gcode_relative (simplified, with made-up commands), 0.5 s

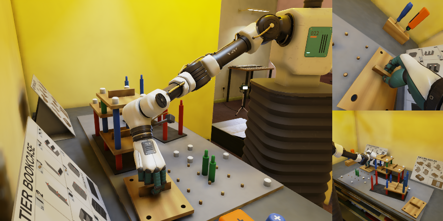R 406 -600 51, 0 -1 -100, 90 43 -1, 6, tips 16 36 124, 24 58 125, 7 57 126, -10 42 56, -22 42 51. Base. Camera 952 -566 450, -96 -1 -30, -1 100 1

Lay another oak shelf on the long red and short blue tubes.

G91 G1 X8.0 Y3.8 Z91.0 A0.4 B0.2 C5.5 S0.0
